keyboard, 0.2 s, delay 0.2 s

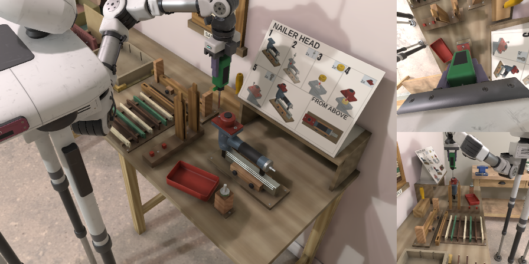R 75 717 1004, 0 100 -1, 73 1 68, 42. Base. Camera 1110, 0 70 71, 100 0 0

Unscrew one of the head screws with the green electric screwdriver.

> d1 f13 s3 x10
